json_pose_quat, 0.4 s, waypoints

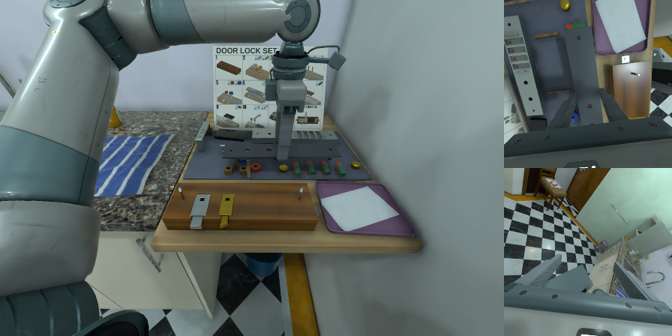R -145 -1 443, -37 78 -50, 60 61 52, 128. L 536 121 88, 2 0 -100, -92 -39 -1, 57. Base. Head 22 39. Camera 133 34 348, 72 30 -63, 38 -92 0
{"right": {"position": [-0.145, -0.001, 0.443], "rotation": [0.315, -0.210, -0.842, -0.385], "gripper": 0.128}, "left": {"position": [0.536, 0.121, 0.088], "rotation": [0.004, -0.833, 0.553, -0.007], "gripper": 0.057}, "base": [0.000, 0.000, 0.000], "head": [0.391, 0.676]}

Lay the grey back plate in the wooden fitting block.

{"right": {"position": [-0.146, -0.002, 0.443], "rotation": [0.314, -0.210, -0.842, -0.386]}, "left": {"position": [0.414, 0.154, 0.088], "rotation": [0.002, -0.831, 0.557, 0.000], "gripper": 0.045}}
